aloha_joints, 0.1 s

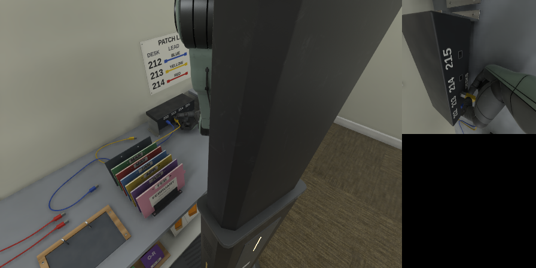R joints 41 16 56 59 -91 50, 554 -96 867, 32 94 11, 30 1 -95, 1, tips 24 41 128, 25 67 131, 8 55 76, -14 52 67. Torso joints 758. Base. Camera -260 237 1552, 63 -39 -67, -53 -85 0
[0.724, 0.283, 0.975, 1.032, -1.587, 0.874, 0.01, 0.024, 0.041, 0.128, 0.025, 0.067, 0.131, 0.008, 0.055, 0.076, -0.014, 0.052, 0.067, 0.758, 0.000, 0.000, 0.000]

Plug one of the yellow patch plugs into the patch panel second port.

[0.697, 0.338, 0.959, 0.926, -1.658, 0.922, 0.00, 0.027, 0.051, 0.123, 0.025, 0.060, 0.127, 0.008, 0.055, 0.076, -0.014, 0.052, 0.067, 0.758, 0.000, 0.000, 0.000]
